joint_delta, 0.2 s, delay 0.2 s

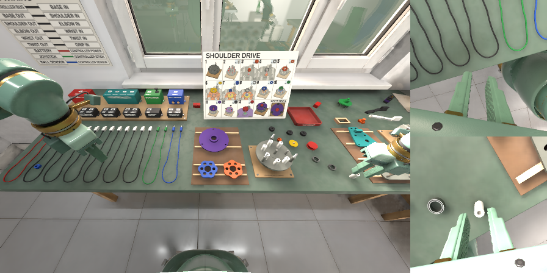R joints 106 91 -107 98 -118 88 3, 414 -547 47, -1 1 -100, -38 -93 0, 26. L joints 106 73 -86 130 -125 114 -11, 416 304 158, 0 0 -100, -52 -85 0, 20. Torso joints 189. Base. Head 0 51. Camera 212 0 495, 63 0 -78, 0 -100 0

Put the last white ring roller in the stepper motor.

R478491486490516452519500
